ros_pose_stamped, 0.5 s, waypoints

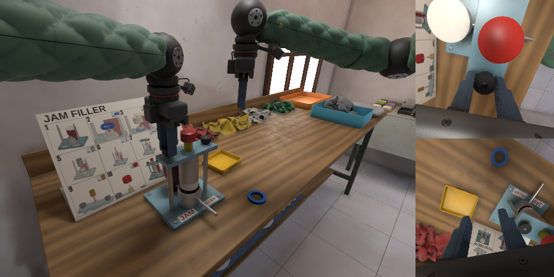R 707 -159 292, 0 0 -100, -65 76 0, 39. L 727 81 209, 0 0 -100, -100 0 0, 29. Base. Camera 330 309 443, 68 -61 -42, -66 -75 2
right_pose: {position: {x: 0.7070, y: -0.1594, z: 0.2915}, orientation: {x: -0.345, y: 0.939, z: -0.001, w: 0.001}}
right_gripper: {position: 0.0390}
left_pose: {position: {x: 0.7269, y: 0.0808, z: 0.2089}, orientation: {x: -0.708, y: 0.707, z: 0.001, w: 0.000}}
left_gripper: {position: 0.0286}
base: {forward: 0.0000, left: 0.0000, turn_left: 0.000}

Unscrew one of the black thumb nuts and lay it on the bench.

right_pose: {position: {x: 0.7114, y: -0.1296, z: 0.2764}, orientation: {x: -0.186, y: 0.983, z: 0.000, w: 0.001}}
left_pose: {position: {x: 0.7263, y: 0.0889, z: 0.2315}, orientation: {x: -0.707, y: 0.707, z: 0.002, w: 0.000}}
left_gripper: {position: 0.0000}
base: {forward: 0.0000, left: -0.0001, turn_left: 0.000}
